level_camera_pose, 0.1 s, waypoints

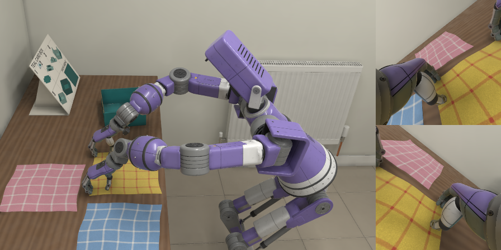R -304 1035 1363, -2 100 -1, -100 -2 -9, 43, tips 15 17 124, 21 76 125, 4 76 125, -13 77 122. L -280 1035 1152, -2 100 0, 100 2 9, 44, tips 15 -17 124, 21 -76 126, 4 -76 125, -12 -76 121. Base. Camera 1051, 3 54 84, 100 -6 0
R424759591498600499400498491043t500500500i500500500m500500500r500500500 L430759538498600500600502509044t500500500i500500500m500500500r500500500 B500500500

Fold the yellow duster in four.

R424760591i500501500 L430760538498600500600502509044
